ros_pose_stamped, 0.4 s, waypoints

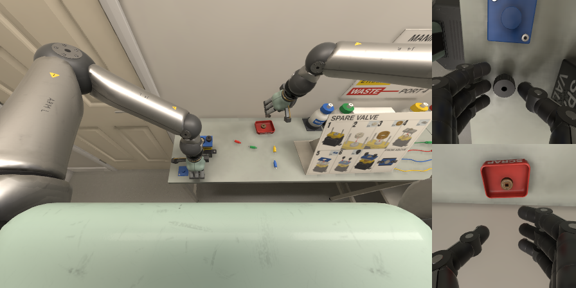R 597 -276 169, 36 -3 -93, -9 99 -6, 35, tips 0 -27 145, 23 25 146, 0 26 147, -23 25 146. L 356 82 29, -1 0 -100, 100 1 -1, 32, tips 0 26 144, 23 -24 146, 0 -24 146, -23 -24 146. Base. Head 0 60. Camera 122 -1 680, 50 0 -87, 0 -100 0
right_pose: {position: {x: 0.5970, y: -0.2761, z: 0.1688}, orientation: {x: -0.051, y: 0.982, z: -0.023, w: 0.182}}
right_gripper: {position: 0.0354}
right_thumb: {thumb_x: 0.0000, thumb_y: -0.0271, thumb_z: 0.1451}
right_index: {index_x: 0.0230, index_y: 0.0252, index_z: 0.1461}
right_middle: {middle_x: 0.0000, middle_y: 0.0260, middle_z: 0.1470}
right_ring: {ring_x: -0.0230, ring_y: 0.0246, ring_z: 0.1462}
left_pose: {position: {x: 0.3561, y: 0.0819, z: 0.0290}, orientation: {x: -0.705, y: -0.709, z: 0.001, w: 0.004}}
left_gripper: {position: 0.0317}
left_thumb: {thumb_x: 0.0000, thumb_y: 0.0259, thumb_z: 0.1444}
left_index: {index_x: 0.0230, index_y: -0.0243, index_z: 0.1462}
left_middle: {middle_x: 0.0000, middle_y: -0.0235, middle_z: 0.1465}
left_ring: {ring_x: -0.0230, ring_y: -0.0241, ring_z: 0.1462}
base: {forward: 0.0000, left: 0.0000, turn_left: 0.000}
head: {pan: 0.000, tilt: 1.049}

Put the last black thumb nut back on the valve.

right_pose: {position: {x: 0.5971, y: -0.2763, z: 0.1688}, orientation: {x: -0.051, y: 0.982, z: -0.024, w: 0.182}}
right_thumb: {thumb_x: 0.0000, thumb_y: -0.0272, thumb_z: 0.1451}
right_index: {index_x: 0.0230, index_y: 0.0253, index_z: 0.1460}
right_middle: {middle_x: 0.0000, middle_y: 0.0263, middle_z: 0.1474}
right_ring: {ring_x: -0.0230, ring_y: 0.0249, ring_z: 0.1463}
left_pose: {position: {x: 0.3559, y: 0.0819, z: 0.0281}, orientation: {x: -0.705, y: -0.709, z: 0.001, w: 0.003}}
left_gripper: {position: 0.0170}
left_thumb: {thumb_x: 0.0000, thumb_y: 0.0147, thumb_z: 0.1417}
left_index: {index_x: 0.0230, index_y: -0.0171, index_z: 0.1452}
left_middle: {middle_x: 0.0000, middle_y: -0.0161, middle_z: 0.1454}
left_ring: {ring_x: -0.0230, ring_y: -0.0178, ring_z: 0.1452}
base: {forward: 0.0001, left: -0.0003, turn_left: 0.000}
head: {pan: -0.002, tilt: 1.046}
